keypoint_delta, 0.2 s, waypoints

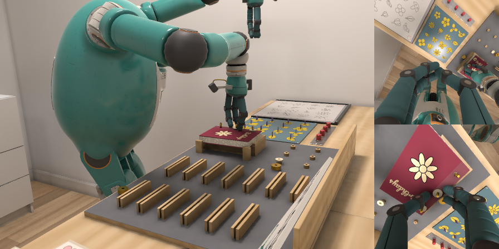R 136 294 1062, 0 100 -1, -25 1 97, 25, tips 0 -22 145, 12 21 146, -12 21 146. L 229 38 1281, 0 100 0, 1 0 -100, 0, tips 0 5 143, 12 -3 145, -12 -3 145. Base. Camera 375, -1 26 97, 100 5 0

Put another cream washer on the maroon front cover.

R501484498498501506502501493t500505498i500497499m500495499 L500500500t500501501i500499500m500499500 B500500500
